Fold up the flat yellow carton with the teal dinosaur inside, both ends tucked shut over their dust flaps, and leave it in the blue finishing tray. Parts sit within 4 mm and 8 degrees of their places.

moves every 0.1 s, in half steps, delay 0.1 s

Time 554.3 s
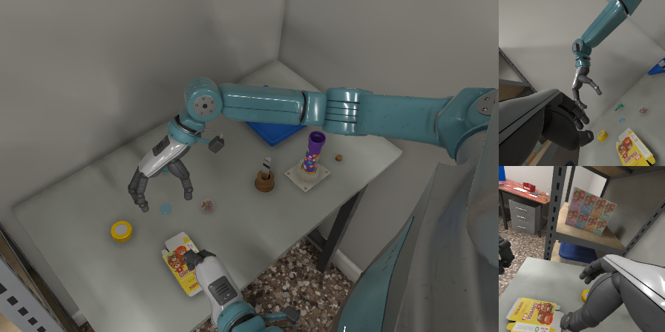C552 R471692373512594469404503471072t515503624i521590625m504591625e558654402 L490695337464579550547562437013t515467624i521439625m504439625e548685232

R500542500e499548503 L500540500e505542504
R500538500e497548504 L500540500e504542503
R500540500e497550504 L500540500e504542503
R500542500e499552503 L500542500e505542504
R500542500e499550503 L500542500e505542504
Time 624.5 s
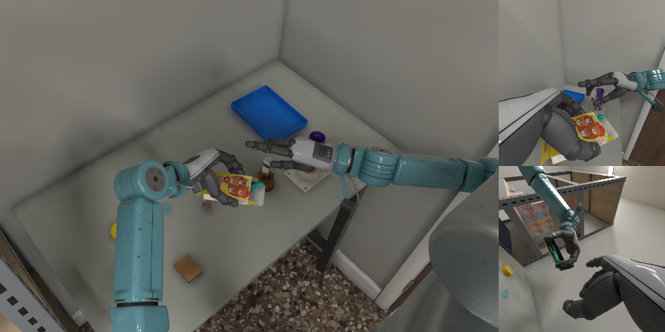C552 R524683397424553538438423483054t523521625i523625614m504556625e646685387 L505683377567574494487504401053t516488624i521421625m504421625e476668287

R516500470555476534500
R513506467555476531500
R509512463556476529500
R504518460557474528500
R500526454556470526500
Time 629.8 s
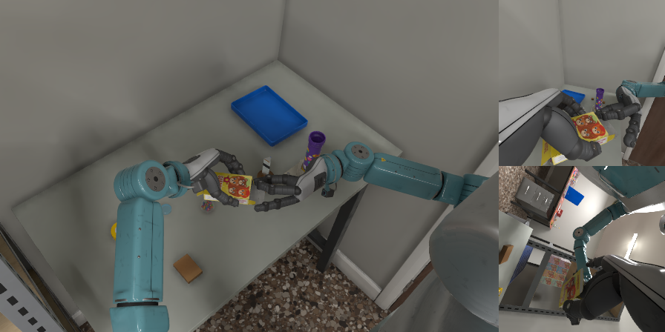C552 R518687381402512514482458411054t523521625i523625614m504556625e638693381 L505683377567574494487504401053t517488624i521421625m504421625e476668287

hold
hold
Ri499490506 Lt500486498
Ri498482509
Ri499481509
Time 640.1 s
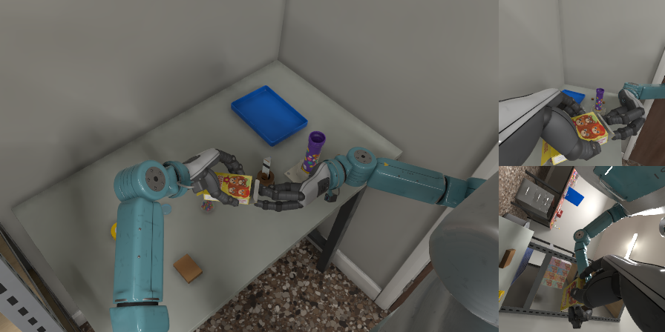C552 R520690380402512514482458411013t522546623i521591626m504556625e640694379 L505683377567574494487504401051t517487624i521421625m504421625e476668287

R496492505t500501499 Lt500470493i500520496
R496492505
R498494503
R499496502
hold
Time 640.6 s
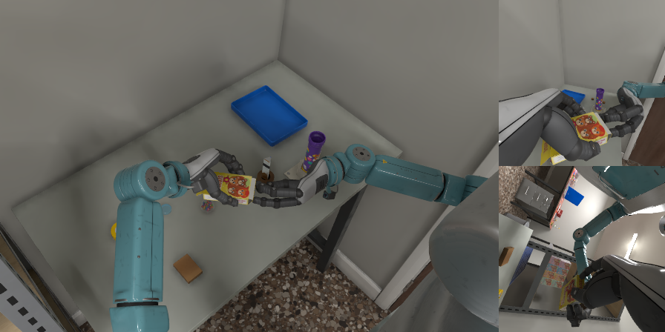C552 R519688380402512514482458411012t522547622i521591626m504556625e639693381 L505683377567574494487504401051t516487624i521421625m504421625e476668287

hold
hold
hold
R497498498
R495498496
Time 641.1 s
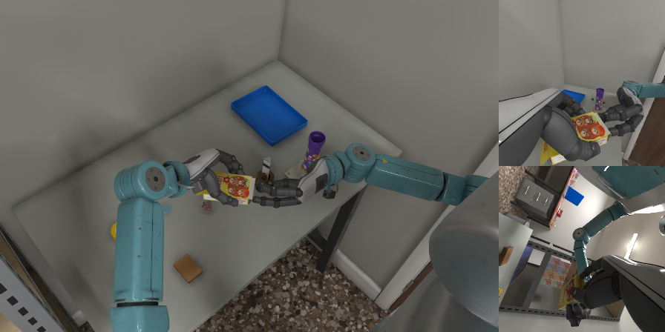C552 R519688381402512514482458411012t522547622i521591626m504556625e639693381 L505683377567574494487504401051t516487624i521421625m504421625e476668287

R495498496
hold
R497500500
R497500500
hold
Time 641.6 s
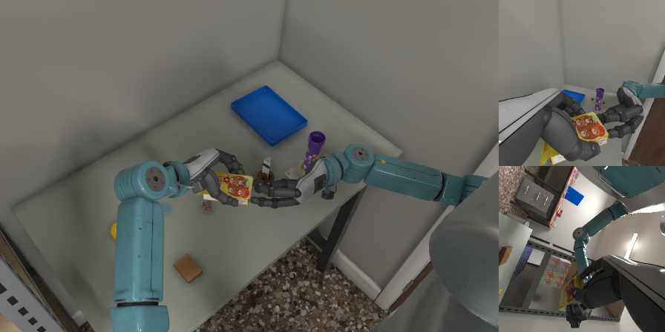C552 R518687380402512514482458411012t522547622i521591626m504556625e638693381 L505683377567574494487504401051t516487624i521421625m504421625e476668287

hold
hold
R511500499
R524500496
R534500496 L500502503500492500500
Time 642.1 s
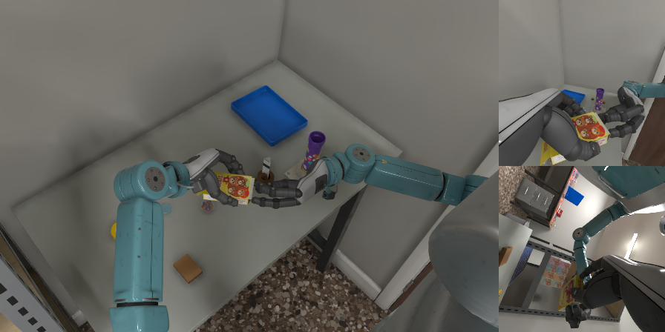C552 R519687380402512514482458411012t522547622i521591626m504556625e639693381 L505683377567574494487504401051t516487624i521421625m504421625e476668287

R539502495 L499504507500482500500
R540506498504504501500e539502480 L498508512499474502500
R534506502509510502500 L499508514499468502500
R523508506512512502500 L499508514500464503500
R511508509514514501500 L502508514502464501500
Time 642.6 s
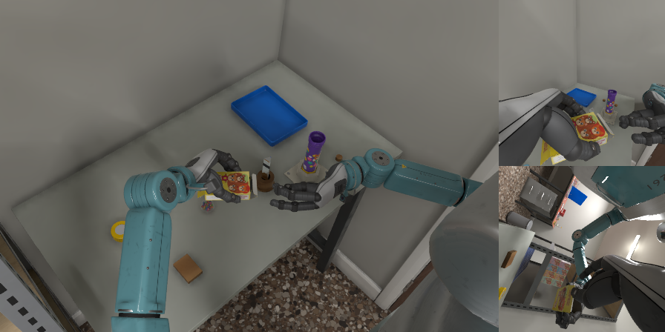C552 R529688380402511519479462410012t522547622i521591626m504556625e648693377 L505685380566575508508503400051t516487624i521421625m504421625e476670283

R504508511514514501500 L500508516500464500500
R504508511514514501500 L500510516500464500500
R504508511514514501500 L500508516500464500500
R504508511513514500500 L502510514499464502500
R503508510513514500500 L502510514499464502500
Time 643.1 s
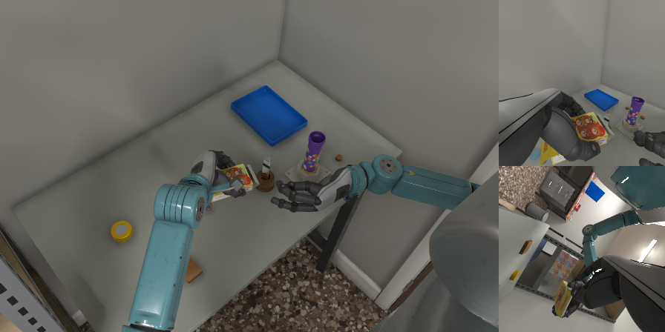C552 R531690383406507532467474409012t522547622i521591626m504556625e652693374 L505687385559575529541504409051t516487624i521421625m504421625e476674279

R503508510514514501500 L502508517502464501500
R503510510514514501500 L502508517502464501500e518518512
R499510507514514501500 L500508516499464502500
R483506499513512500500 L502510517499464502500
R467504489508508499500 L502510517500464500500
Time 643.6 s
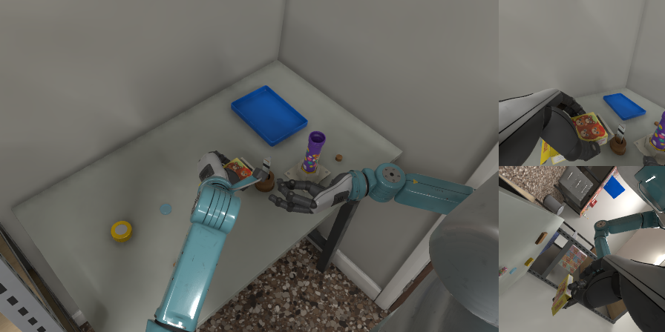C552 R531692386411501545456485412012t522547622i521591626m504556625e654694372 L504689390545576547568504427051t516487624i521421625m504421625e481679282

R461502485 L502508517500464500500
R464502484500502500500 L500508516499466502500
R470500486 L502506514500472503500
R476500489 L501504508500478503500
L500504503500488500500
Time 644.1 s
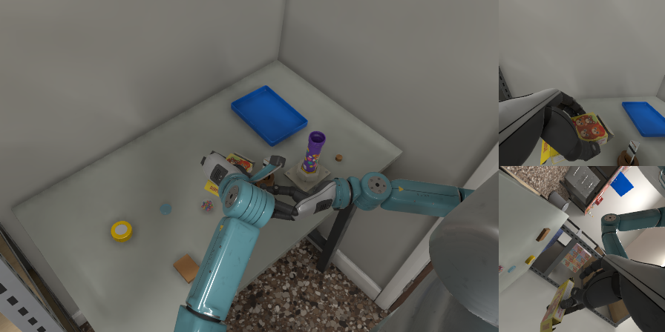C552 R522693382412500548453487413012t522547622i521591626m504556625e647694375 L504691394529576558587505450051t516487624i521421625m504421625e489684289

R497500498 L502502501500496500500
hold
R500500500
hold
Rt499491503i500506498m500505501
Rt497464506i500520494m499525503
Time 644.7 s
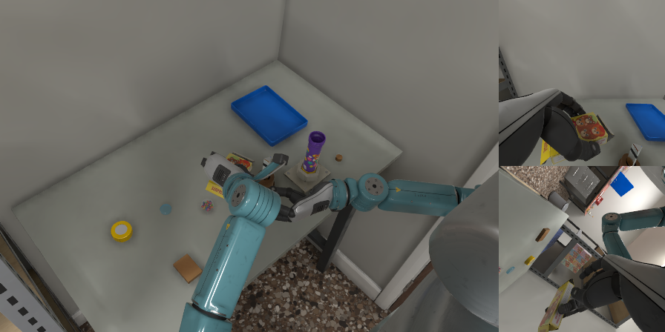C552 R521693382412500547453487413012t522546622i521591626m504556625e646694377 L504692395527576559588505453051t516487624i521421625m504421625e491685290

Rt495438498i500530488m499552496
Rt496432484i500528486m500560486
Rt497450480i500520487m501548481
Rt495474485i500511492
Rt498491493m501512492
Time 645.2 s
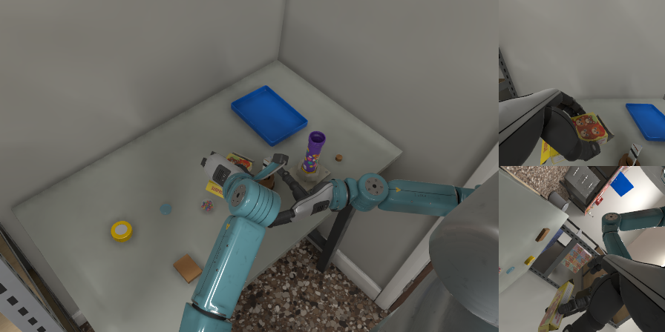C552 R521693382412500547453487413096t517469612i521627609m504623613e646694377 L504692395527576559588505453051t516487624i521421625m504421625e491685290

Rt499497496m500504497
R496500502t500502502i500497503m500497503
R481500511496500502500t500506505i500494505
R465500521492500507500t500505505m500495505
R456500526492500507500t500503501i500498501m500499500
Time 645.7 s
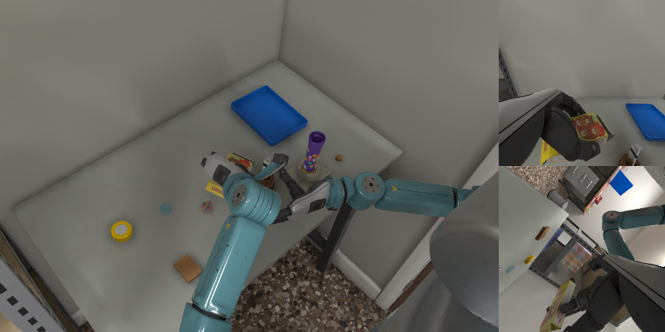C552 R518693383412500547453485413096t515468611i521626611m504626612e644695376 L504692395527576559588505453051t516487624i521421625m504421625e491685290

R454500525495500503500t500510505i499493503m500496501
R454498525497500500500t500501501i500499500m500499500
R459500523t500506503i500494503m500496502
R474500513t501513506i500489505m500493503
R492500504500500500500t500495498i500502500m500500501
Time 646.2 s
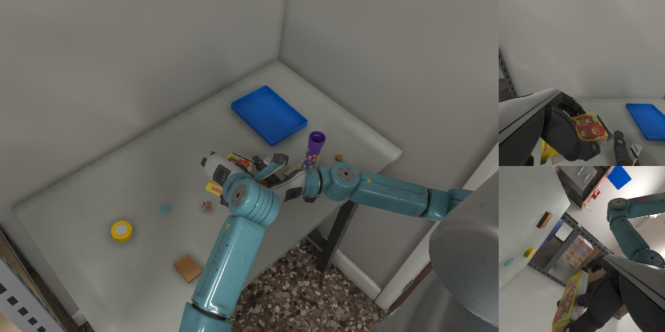C552 R506693390412499547454481413096t515475615i521619614m504622614e631698375 L504692395527576559588505453051t516487624i521421625m504421625e491685290

Rt500498499i500504499m500501500
Rt500505503i500499501m500499501
Rt500496497i500503498m500502499
hold
Rt500496498i500502500m500500502
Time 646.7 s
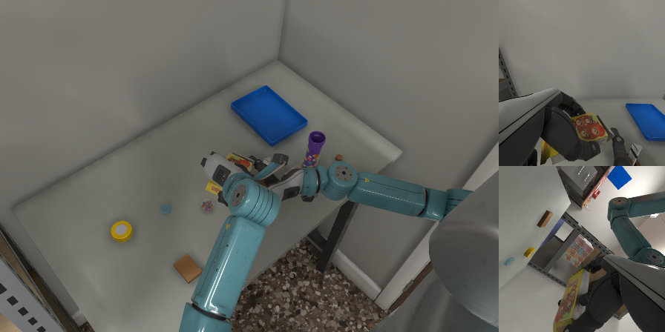C552 R506693390412500547454481413096t516475616i521619615m504621615e630698375 L504692395527576559588505453051t516487624i521421625m504421625e491685290

Rt500509505i500493506m500492506
Rt500509506i500489508m500489508
Rt500508505i500494504m500495504
Rt500504502i500494503m500495503
Rt500499499i500497501m500499500
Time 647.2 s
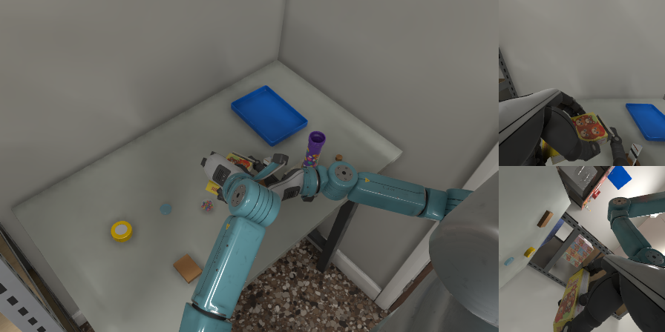C552 R506693390412500547454481413096t515481620i521613620m504614621e630698375 L504692395527576559588505453051t516487624i521421625m504421625e491685290

Rt500503501i500488506m500491504
Rt500505501i500494503m500495502
R500500500504500498500t500506501i500494502m500494502
Rt500499500i500504498m500503499
R499500504504500498500i500507497
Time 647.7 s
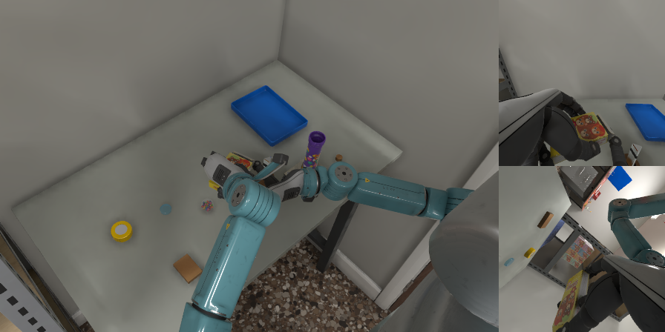C552 R506693389412499547454482413096t516487621i521604625m504606624e630698376 L504692395527576559588505453051t516487624i521421625m504421625e491685290

Ri500508496
Ri500507496
R500500500i501506496
Ri501506496
R500500500t500504502i500498501m500497502
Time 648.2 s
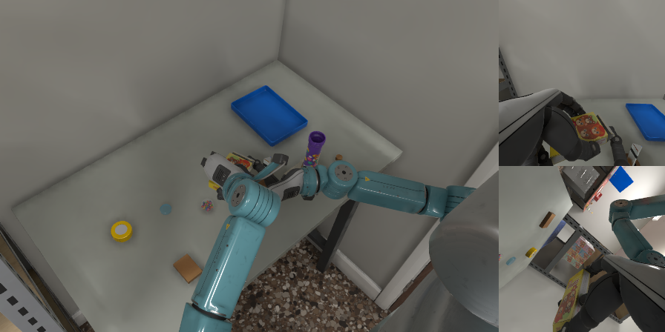C552 R506693390412499547454484413096t516483621i521610622m504610623e630697377 L504692395527576559588505453051t516487624i521421625m504421625e491685290

R500500500501500498500t500506503i500496502m500495502
R500500500505500497500t500503501m500495502
R498500499507500495500t500503501i500495502m500500499
R498500499507502495500t500505501i500494502m500500499
R500500500t499506502
